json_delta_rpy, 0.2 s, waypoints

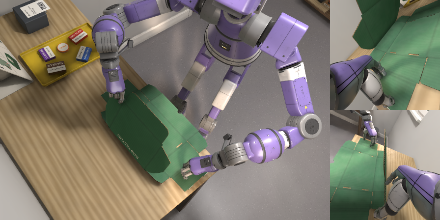R 482 -231 180, -15 -15 -98, 62 76 -21, 49, tips 15 3 125, 15 91 125, 6 44 75, -10 40 66. L 513 172 17, 1 0 -100, -64 77 0, 59, tips 15 -9 124, 21 -83 125, 4 -83 125, -12 -83 122. Base. Camera 998 166 1201, -47 -17 -87, -54 83 13

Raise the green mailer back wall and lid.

{"right": {"position": {"x": 43.7, "y": -11.9, "z": 4.5}, "rotation": {"roll": -0.1, "pitch": -1.6, "yaw": -3.3}, "thumb": {"thumb_x": 0.0, "thumb_y": -0.1, "thumb_z": 0.0}, "index": {"index_x": 0.2, "index_y": -0.8, "index_z": 0.0}, "middle": {"middle_x": 0.0, "middle_y": 0.0, "middle_z": 0.1}, "ring": {"ring_x": 0.0, "ring_y": 0.0, "ring_z": -0.3}}, "left": {"position": {"x": -1.5, "y": 0.5, "z": -15.8}, "rotation": {"roll": 0.0, "pitch": 0.6, "yaw": 0.1}, "grip": 0.46, "thumb": {"thumb_x": 1.0, "thumb_y": -15.0, "thumb_z": -1.0}, "index": {"index_x": 0.0, "index_y": 1.0, "index_z": 0.0}, "middle": {"middle_x": -0.9, "middle_y": 0.6, "middle_z": 1.6}, "ring": {"ring_x": 0.0, "ring_y": -0.2, "ring_z": 0.0}}, "base": {"forward": 0.0, "left": -0.1, "turn_left": 0.0}}
